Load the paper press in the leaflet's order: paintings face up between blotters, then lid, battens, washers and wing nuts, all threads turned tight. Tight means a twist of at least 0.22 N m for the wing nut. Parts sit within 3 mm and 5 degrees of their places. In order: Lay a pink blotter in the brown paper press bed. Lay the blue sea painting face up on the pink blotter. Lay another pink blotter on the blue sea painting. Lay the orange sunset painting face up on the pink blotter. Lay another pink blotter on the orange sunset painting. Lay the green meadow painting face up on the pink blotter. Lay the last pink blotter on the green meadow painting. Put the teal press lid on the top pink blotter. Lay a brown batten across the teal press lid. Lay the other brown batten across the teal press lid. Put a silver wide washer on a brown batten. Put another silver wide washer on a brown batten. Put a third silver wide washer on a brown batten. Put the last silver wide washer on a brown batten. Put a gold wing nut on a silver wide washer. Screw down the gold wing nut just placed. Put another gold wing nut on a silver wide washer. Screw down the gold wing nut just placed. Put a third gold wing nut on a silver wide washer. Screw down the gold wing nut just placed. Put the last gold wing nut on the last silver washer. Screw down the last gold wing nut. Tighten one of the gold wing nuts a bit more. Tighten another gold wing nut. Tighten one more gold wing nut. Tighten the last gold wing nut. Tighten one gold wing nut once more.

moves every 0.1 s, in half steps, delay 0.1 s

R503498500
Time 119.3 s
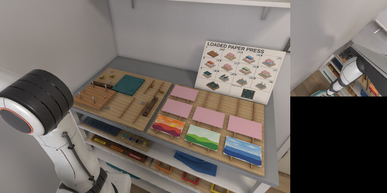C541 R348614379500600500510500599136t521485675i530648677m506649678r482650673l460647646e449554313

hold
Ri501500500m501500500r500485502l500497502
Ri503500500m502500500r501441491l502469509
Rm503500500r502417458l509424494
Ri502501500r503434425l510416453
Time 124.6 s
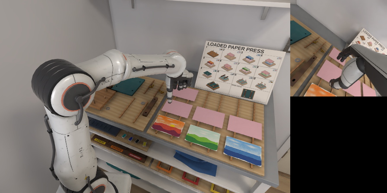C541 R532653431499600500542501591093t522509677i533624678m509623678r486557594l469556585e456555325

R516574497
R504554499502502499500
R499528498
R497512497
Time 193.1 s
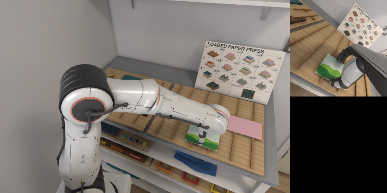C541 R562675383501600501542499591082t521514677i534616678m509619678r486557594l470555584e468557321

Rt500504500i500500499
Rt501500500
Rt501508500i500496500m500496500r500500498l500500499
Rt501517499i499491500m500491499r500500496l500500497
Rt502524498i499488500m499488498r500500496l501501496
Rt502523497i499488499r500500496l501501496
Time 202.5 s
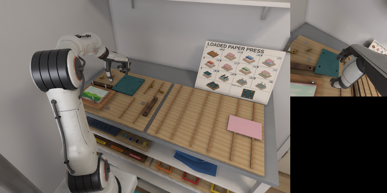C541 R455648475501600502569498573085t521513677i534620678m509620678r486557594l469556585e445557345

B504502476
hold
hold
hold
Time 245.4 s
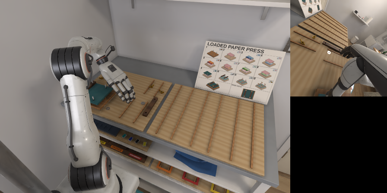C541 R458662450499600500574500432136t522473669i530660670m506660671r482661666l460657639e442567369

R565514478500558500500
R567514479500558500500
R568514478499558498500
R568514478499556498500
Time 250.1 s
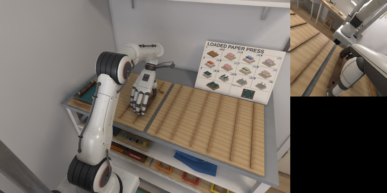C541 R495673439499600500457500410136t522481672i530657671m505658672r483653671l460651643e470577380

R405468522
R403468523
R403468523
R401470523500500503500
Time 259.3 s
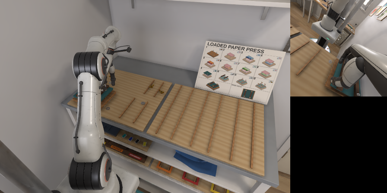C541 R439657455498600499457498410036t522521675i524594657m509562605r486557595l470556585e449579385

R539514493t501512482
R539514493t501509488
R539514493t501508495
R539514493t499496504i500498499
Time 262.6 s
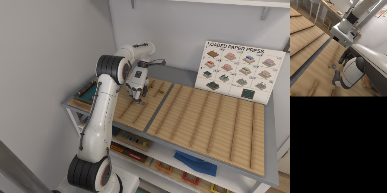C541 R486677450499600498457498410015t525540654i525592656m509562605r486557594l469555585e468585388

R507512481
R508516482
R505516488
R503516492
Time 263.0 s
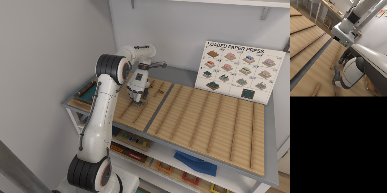C541 R487680447499600498457498410015t525540654i525592656m509562605r486557594l469555585e468583387

R502516496
hold
hold
hold
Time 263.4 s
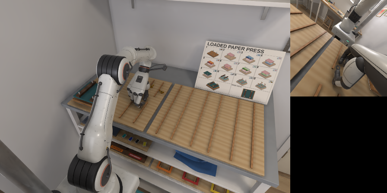C541 R487683447499600498457498410015t525540654i525592656m509562605r486557594l469555585e468584387

Rt500503500i500496500
hold
Rt500503500i501495500
Rt500503500i501495500
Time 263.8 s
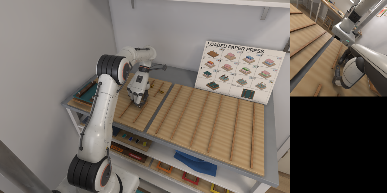C541 R487683447499600498457498410011t525543655i525589656m509561605r486557594l469555585e468584387

Rt500503500
Rt500503500i500495500
Rt500503500i500495500
Rt500503500i500499500
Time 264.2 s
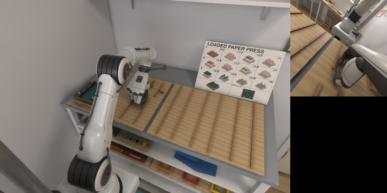C541 R487683447499600498457498410006t525546655i525584657m509561605r486557594l469555585e468584387

Rt500501499i500498499r500500499l501500499
Rt500503498i501496498m500500496r500501496l501501497
R500500497t500504498i501495497r500500496l501501496
Rm500500495r500500496l501501496
Rt501506498i501494498m500500495r500500496l501501496
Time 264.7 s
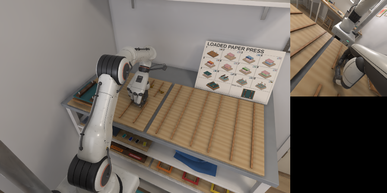C541 R487683447499600498457498410006t524546655i526584657m509562602r486557591l470556582e468584387

Rm500500496r500500496
Rm500500496r500501496l500501497
Ri501494497m500500496r500501496l500500497
Rm500500496r500501496l500501497
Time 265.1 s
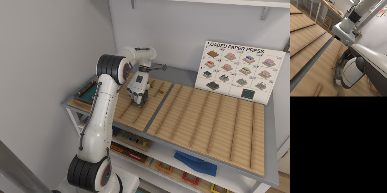C541 R487683447499600498457498410006t525546655i526584657m509562596r486557586l470558577e468584387

R502496499m500500496r499501496l500501497
R502490499
R495482497501498502500m500501497r499502498l500501498
R483470496501496502500
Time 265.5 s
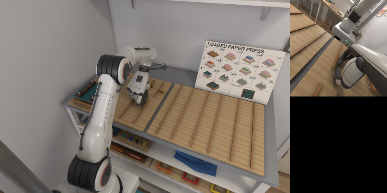C541 R487682447499600498457498410006t525546655i526584657m509562591r486559581l469559573e468584387

R461462494500492500500m500502498r500502499
R432462495499486498500
R410464494499482498500
R400466492500480500500
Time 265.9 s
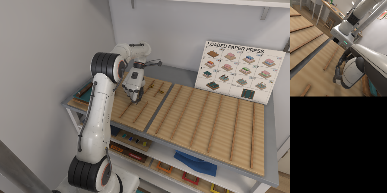C541 R479675446499600499463498407007t525546655i526584657m509564589r486561580l469559572e463579384

R394466491498478501500
R396468493498478501500
R397470492498478501500
R399468490498478501500
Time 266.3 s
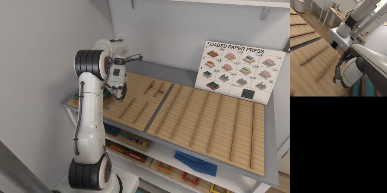C541 R456668445500600498479498402007t525546655i526584657m509564589r486561580l469559572e452574380

R396468490498478501500
R396468493501478502500
R400474492501480502500
R408482492498482501500
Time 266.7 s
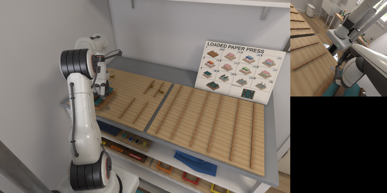C541 R433661443500600498496498400007t525546655i526584657m509564589r486561580l469559572e441573378

R428496494498486501500
R456510496500490503500
R482512497
R495506497
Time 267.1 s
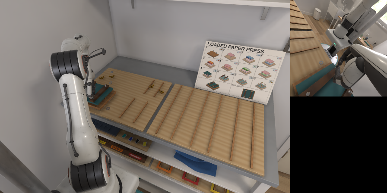C541 R417660442501600498508498400007t525546655i526584657m509564589r486561580l469559572e434574378

hold
R503498497
hold
hold
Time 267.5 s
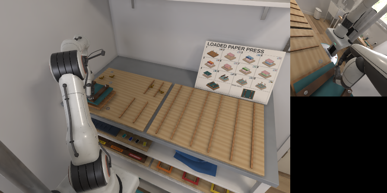C541 R416661442500600498508498400007t525546655i526584657m509564589r486561580l469559572e434574379

hold
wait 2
R500500497t500509497i501492496m500500501
R499506498t500510496i501491495
R499508498t501510496i502490495
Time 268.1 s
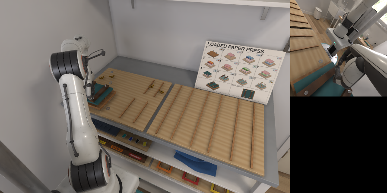C541 R416661442500600498508498400007t525546655i525584657m509564589r486561580l469559572e434574379

R500506497i502490495
R502504496
hold
R502502499
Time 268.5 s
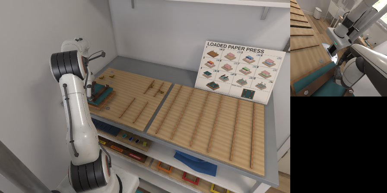C541 R416663442500600498508498400007t525546655i525584657m509564589r486561580l469559572e434575379

R502504499
R500506497
R500506497
R500508497
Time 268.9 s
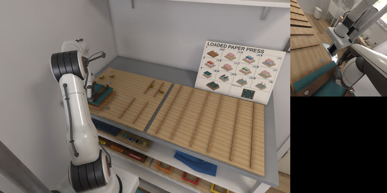C541 R416665442500600498508498400007t525546655i525584657m509564589r486561580l469559572e434575379

R502508499
R502506499
R500498497
hold
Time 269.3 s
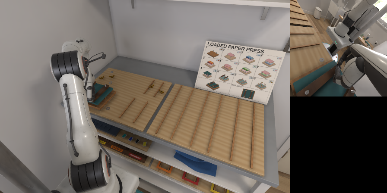C541 R416666442500600498508498400007t525546655i525584657m509564589r486561580l469559572e434575380

hold
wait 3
Rt500508496i501492496
R503498497t500503499i500497499
Rt500499500i500501500
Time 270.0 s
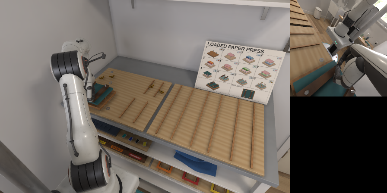C541 R416666442500600498508498400007t525546655i525584657m509564589r486561580l469559572e434575380

hold
Rt500497500i500502500
Rt500498500i500504500m500499505r500499502l501498503
Rt500500499m500499508r500499505l500498505
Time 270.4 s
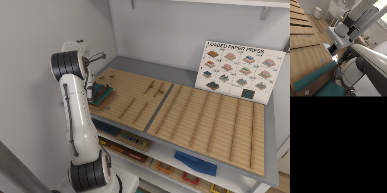C541 R416666442500600498508498400009t525544655i525585657m509564590r486561580l469559572e434575380

Rt500501500m500500508r500498505l501496505
Rm500500508r500498509l501498507
Rm500499507l501500505
Rm500499505r500499506l501500505
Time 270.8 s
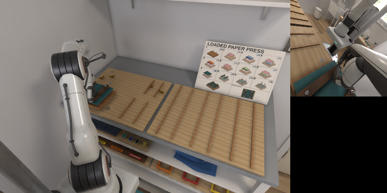C541 R416666442500600498508498400010t525545655i525588657m509563601r486558589l470555580e434575380

Rr500500503
Rm500500502r500500502l500500502
R502496499500498500500t499498499i499502499l500500501
R503486503500494500500t499496499i499504499
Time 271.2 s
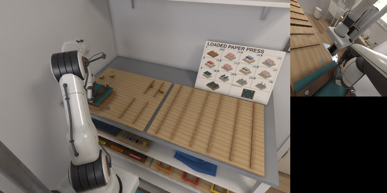C541 R416666442500600498508498400009t525545655i525589657m509562605r486557593l470555584e434575380

R502474509500488500500
R507474523502472499500t500498500
R512482538502456499500
R512488548499448498500
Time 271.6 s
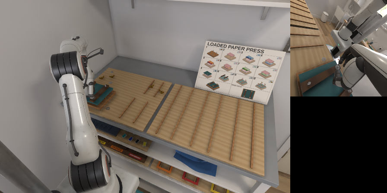C541 R417661446500600498524498403015t524541654i524592656m509562606r486557594l470555584e433576380

R512492550499444498500
R515494551502442499500
R515494551502442499500
R513494552502444499500
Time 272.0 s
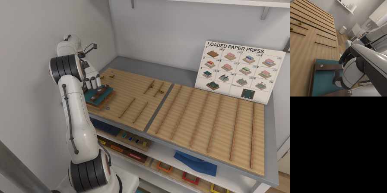C541 R420660458500600497562498421015t524541654i524592656m509562606r486557594l470555584e428581385

R515496553503442497500
R515494551503442497500
R513492552504440499500
R513494552503442500500
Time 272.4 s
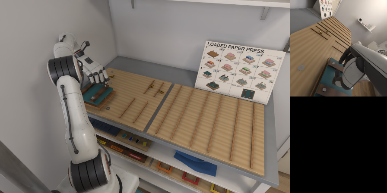C541 R423659469502600498589497455015t524541654i524592656m509562606r486557594l470555584e426582385

R513494552503442500500
R515494551504444499500
R514494549504442499500
R515500551503442500500
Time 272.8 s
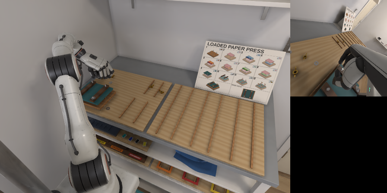C541 R426658481503600498600497497015t524541654i524592656m509562606r486557594l470555584e427580382

R515506551504442502500
R515522551504444502500
R512536548504444502500
R510558539504454502500
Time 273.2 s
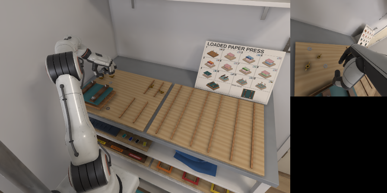C541 R429662493502600499592498539015t524541654i524592656m509562606r486557594l470555584e430576379

R507568526506468500500
R505562514506482500500
R503542503
R502520499
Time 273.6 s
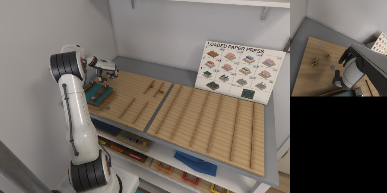C541 R430675498502600501582498557015t524541654i524592656m509562606r486557594l470555584e432576381

hold
hold
R500496497500500500500
hold
R500498497
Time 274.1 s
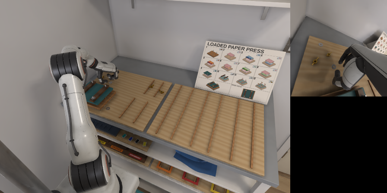C541 R430677498502600501582497557015t524541654i524592656m509562606r486557594l470555584e432577381

hold
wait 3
R501504507
R500512516
R502516514
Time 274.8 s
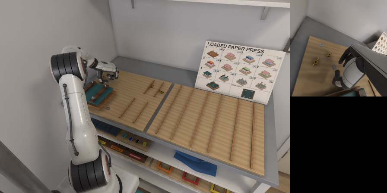C541 R430678500502600501582497557015t524541654i524592656m509562606r486557594l470555584e432577382

R502516509
R501516504
R502516499
R500508497
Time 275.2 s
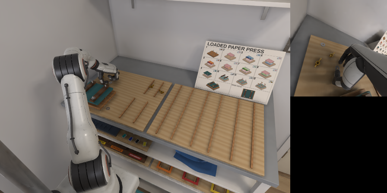C541 R430682502502600501582498557015t524541654i524592656m509562606r486557594l470555584e431580385

hold
R500498497
Rt500504500i500498500
Rt500506500i500496500
Ri500496500
